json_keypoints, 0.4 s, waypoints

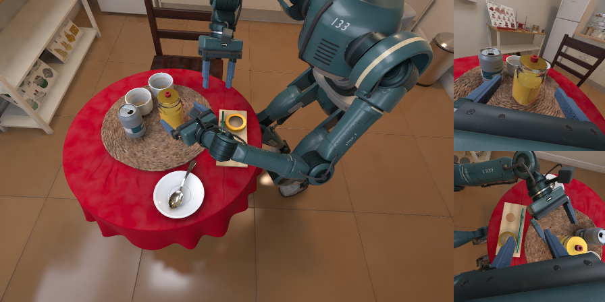R 452 33 215, 22 43 -87, 97 -6 22, 59. L 568 30 118, 32 -90 -28, -94 -34 0, 110. Base. Camera 637 530 706, -23 -48 -85, -94 35 5
{"right": {"points": [424.8, -18.3, 319.4, 413.2, 35.7, 205.8, 490.3, 31.1, 223.3]}, "left": {"points": [529.5, 139.0, 151.7, 507.0, 8.7, 118.1, 629.5, 52.3, 118.7]}, "base": [0.0, 0.0, 0.000]}

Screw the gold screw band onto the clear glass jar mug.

{"right": {"points": [386.7, 17.1, 311.9, 344.6, 24.4, 185.7, 439.8, 86.0, 210.9]}, "left": {"points": [529.5, 139.1, 151.8, 507.0, 8.8, 118.1, 629.5, 52.4, 118.8]}, "base": [0.0, 0.2, -0.001]}
